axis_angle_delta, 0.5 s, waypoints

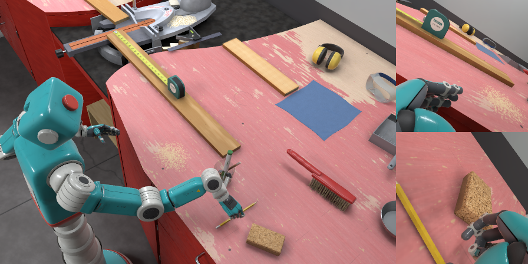R 441 -381 951, 12 -3 -99, 22 -97 5, 16, tips 10 13 72, 11 49 73, 4 29 49, -6 26 43, -14 26 39. L 261 115 978, 31 -94 -11, -94 -33 13, 63, tips 10 8 81, 14 -69 82, 3 -70 83, -8 -70 80, -19 -69 68. Camera -56 -766 2052, 42 50 -76, 80 -60 4

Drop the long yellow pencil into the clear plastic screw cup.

right position: 0.0 0.0 -1.6; rotation: 0.08 0.98 -0.17 0.3; gripper: 1.6; thumb: 0.0 0.0 0.0; index: 0.0 0.0 0.0; middle: 0.0 0.0 0.0; little: 0.0 0.0 0.0
left position: 0.0 0.0 0.0; rotation: -0.26 -0.95 -0.16 0.1
